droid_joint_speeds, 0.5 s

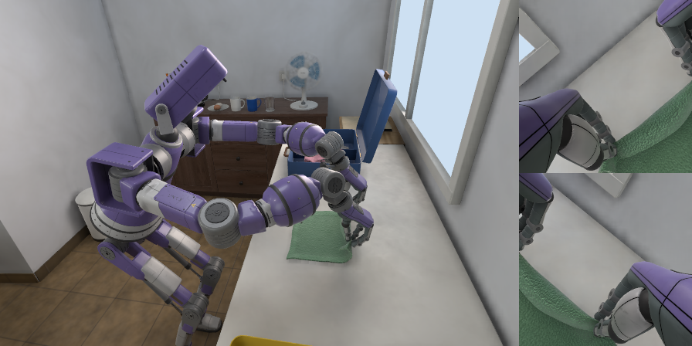R joints 112 21 -71 63 60 -72 31, 699 -95 73, -11 0 -99, 98 15 -11, 0, tips 15 37 125, 21 52 126, 2 50 125, -12 47 121. L joints 115 19 -76 62 62 -72 36, 694 74 72, -12 0 -99, -98 12 12, 0, tips 19 -43 123, 21 -56 126, 4 -49 123, -12 -48 122. Torso joints 340. Base. Camera 631 -801 690, -24 84 -49, 97 23 -7

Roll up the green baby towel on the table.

[0.01, -0.23, 0.02, -0.51, 0.08, 0.07, -0.28, 1.00, 0.000, 0.000, 0.000, 0.000, 0.000, 0.000, 0.000, 0.000, 0.000, 0.000, 0.000, 0.000, -0.02, -0.21, 0.03, -0.49, 0.08, 0.07, -0.28, 1.00, 0.000, 0.000, 0.000, 0.000, 0.000, 0.000, 0.000, 0.000, 0.000, 0.000, 0.000, 0.000, 0.000, 0.000, 0.000, 0.000]
